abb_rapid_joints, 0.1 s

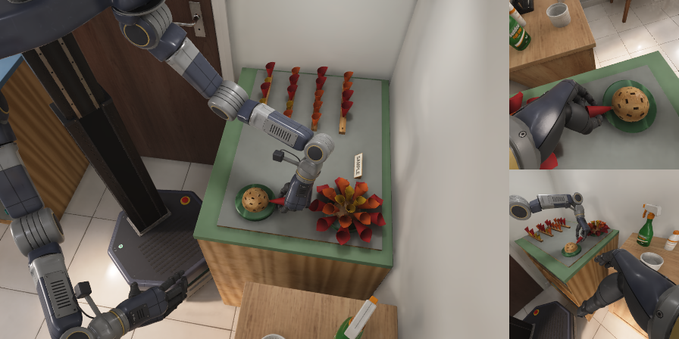R joints 17 44 -11 45 65 -104 -47, 501 -123 174, -55 42 -72, 52 85 10, 96, tips 15 -12 123, 21 106 124, 4 106 125, -13 107 122, -28 104 102. L joints 33 42 -25 44 42 -91 -52, 489 296 55, -49 -5 -87, -65 68 33, 8, tips 15 -31 123, 16 -63 124, 6 -45 62, -10 -43 56, -22 -42 50. Torso joints 698. Base. Camera 899 -103 1066, -45 34 -83, 65 76 -5
T_ROB_R: MoveAbsJ [16.6,44.0,-11.2,45.5,65.4,-104.1,-46.6], vmax, fine, tool0;
T_ROB_R: g_MoveTo 96.0;
T_ROB_R: Set_thumb [14.9,-12.0,123.1];
T_ROB_R: Set_index [21.1,105.6,124.2];
T_ROB_R: Set_middle [4.0,106.3,125.3];
T_ROB_R: Set_ring [-12.5,106.7,121.6];
T_ROB_R: Set_little [-28.1,104.3,102.2];
T_ROB_L: MoveAbsJ [32.8,41.8,-24.5,44.2,42.1,-91.4,-52.2], vmax, fine, tool0;
T_ROB_L: g_MoveTo 7.9;
T_ROB_L: Set_thumb [15.4,-31.1,123.4];
T_ROB_L: Set_index [15.8,-63.3,124.1];
T_ROB_L: Set_middle [6.4,-44.8,62.3];
T_ROB_L: Set_ring [-9.9,-43.1,55.7];
T_ROB_L: Set_little [-21.7,-41.6,50.4];
Set_torso [697.8];
Set_base [0.0,0.0,0.0];

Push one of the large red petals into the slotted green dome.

T_ROB_L: MoveAbsJ [33.1,40.7,-24.7,46.0,41.8,-91.7,-51.7], vmax, fine, tool0;
T_ROB_L: g_MoveTo 0.0;
T_ROB_L: Set_thumb [15.7,-36.2,122.1];
T_ROB_L: Set_index [16.2,-58.6,123.1];
T_ROB_L: Set_middle [6.4,-44.9,62.3];
T_ROB_L: Set_ring [-10.0,-43.4,55.5];
T_ROB_L: Set_little [-21.2,-41.1,50.9];
Set_base [-0.3,0.1,0.0];
